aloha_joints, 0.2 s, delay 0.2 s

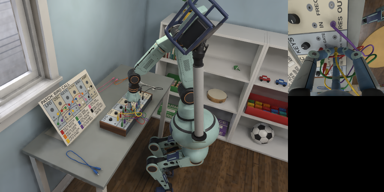R joints -12 -1 132 -4 38 -113, 308 70 827, 0 0 -100, -62 78 0, 11, tips 0 -13 147, 11 6 148, -12 7 147. Torso joints 122. Base. Camera 155 1247 1787, 6 -81 -58, -99 -12 7
[-0.217, -0.019, 2.295, -0.068, 0.656, -1.976, 0.08, 0.000, -0.013, 0.147, 0.011, 0.006, 0.148, -0.012, 0.007, 0.147, 0.122, 0.000, 0.000, 0.000]

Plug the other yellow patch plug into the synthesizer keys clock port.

[-0.213, -0.012, 2.297, -0.067, 0.647, -1.980, 0.00, 0.000, -0.008, 0.145, 0.004, 0.002, 0.144, -0.004, 0.002, 0.143, 0.122, 0.000, 0.000, 0.000]
